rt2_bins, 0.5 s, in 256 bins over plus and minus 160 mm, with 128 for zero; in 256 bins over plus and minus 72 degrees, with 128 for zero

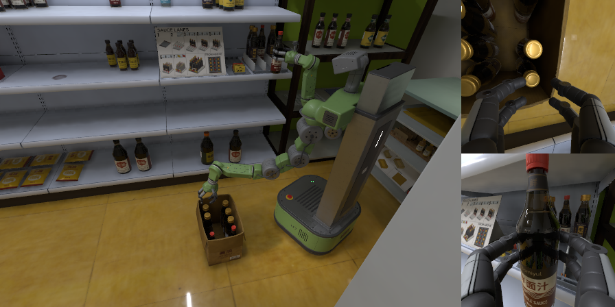R 585 -69 1062, 100 0 0, 0 -100 0, 57, tips 18 -35 146, 18 38 146, -18 38 146, -18 -36 146. L 415 619 314, 11 26 -96, 36 89 29, 39, tips 18 27 147, 18 -28 147, -18 -28 147, -18 27 146. Base. Camera -497 1189 1489, 61 -51 -60, -62 -78 3

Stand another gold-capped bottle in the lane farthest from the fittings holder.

0 148 119 129 128 127 127 169 128 128 128 129 128 128 129 128 128 128 128 128 129 128 111 138 124 128 177 128 128 128 128 128 128 128 128 128 128 128 128 128 128 128
